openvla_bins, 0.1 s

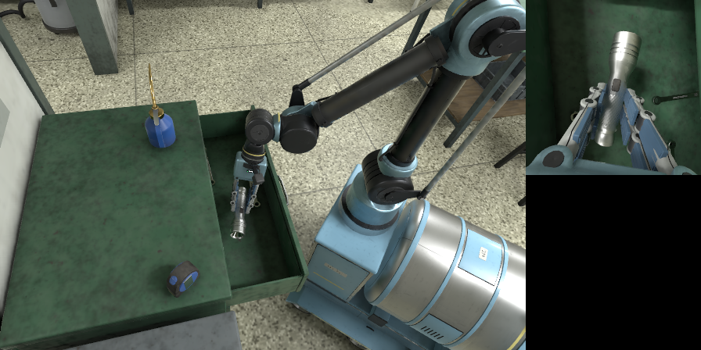R -65 83 1007, -22 83 51, -97 -17 -15, 29. Camera 945, 8 -59 -80

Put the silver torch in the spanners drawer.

126 135 135 128 128 128 0
